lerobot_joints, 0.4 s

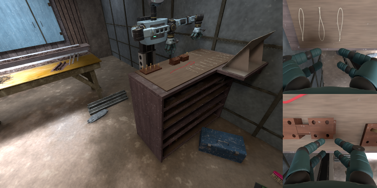R joints 94 34 -87 115 -86 93 -9, 389 -66 1000, 1 1 -100, 1 -100 -1, 22, tips 19 -19 131, 19 19 131, -19 19 131, -19 -19 131. L joints 80 93 -68 129 -82 99 -54, 343 359 1024, 0 0 -100, 0 -100 0, 34, tips 19 25 109, 19 -25 110, -19 -25 110, -19 25 110. Torso joints 696. Base. Camera 1301 -957 1403, -71 41 -57, 55 83 -8
{"right_j1.pos": 93.6, "right_j2.pos": 33.8, "right_j3.pos": -87.0, "right_j4.pos": 115.3, "right_j5.pos": -85.7, "right_j6.pos": 92.6, "right_j7.pos": -8.9, "right_grip.pos": 20, "right_thumb_x.pos": 18.6, "right_thumb_y.pos": -19.3, "right_thumb_z.pos": 131.2, "right_index_x.pos": 18.6, "right_index_y.pos": 19.4, "right_index_z.pos": 130.7, "right_middle_x.pos": -18.6, "right_middle_y.pos": 18.6, "right_middle_z.pos": 130.8, "right_ring_x.pos": -18.6, "right_ring_y.pos": -18.9, "right_ring_z.pos": 131.1, "left_j1.pos": 80.3, "left_j2.pos": 93.4, "left_j3.pos": -68.1, "left_j4.pos": 128.6, "left_j5.pos": -81.8, "left_j6.pos": 99.0, "left_j7.pos": -53.9, "left_grip.pos": 30, "left_thumb_x.pos": 18.6, "left_thumb_y.pos": 25.1, "left_thumb_z.pos": 109.4, "left_index_x.pos": 18.6, "left_index_y.pos": -25.1, "left_index_z.pos": 109.6, "left_middle_x.pos": -18.6, "left_middle_y.pos": -25.1, "left_middle_z.pos": 109.6, "left_ring_x.pos": -18.6, "left_ring_y.pos": 25.1, "left_ring_z.pos": 109.6, "t1.pos": 696.2, "forward.pos": 0.0, "left.pos": 0.0, "turn_left.pos": 0.0}

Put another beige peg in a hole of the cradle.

{"right_j1.pos": 91.9, "right_j2.pos": 58.6, "right_j3.pos": -86.0, "right_j4.pos": 129.8, "right_j5.pos": -85.7, "right_j6.pos": 93.6, "right_j7.pos": -19.2, "right_grip.pos": 20, "right_thumb_x.pos": 18.6, "right_thumb_y.pos": -19.8, "right_thumb_z.pos": 130.7, "right_index_x.pos": 18.6, "right_index_y.pos": 19.6, "right_index_z.pos": 130.8, "right_middle_x.pos": -18.6, "right_middle_y.pos": 18.7, "right_middle_z.pos": 130.8, "right_ring_x.pos": -18.6, "right_ring_y.pos": -18.6, "right_ring_z.pos": 131.2, "left_j1.pos": 80.3, "left_j2.pos": 93.3, "left_j3.pos": -68.1, "left_j4.pos": 128.7, "left_j5.pos": -81.9, "left_j6.pos": 99.0, "left_j7.pos": -53.8, "left_grip.pos": 31, "left_thumb_x.pos": 18.6, "left_thumb_y.pos": 25.0, "left_thumb_z.pos": 109.5, "left_index_x.pos": 18.6, "left_index_y.pos": -25.4, "left_index_z.pos": 109.7, "left_middle_x.pos": -18.6, "left_middle_y.pos": -25.4, "left_middle_z.pos": 109.7, "left_ring_x.pos": -18.6, "left_ring_y.pos": 25.4, "left_ring_z.pos": 109.7, "t1.pos": 696.2, "forward.pos": -0.2, "left.pos": 0.0, "turn_left.pos": 0.0}
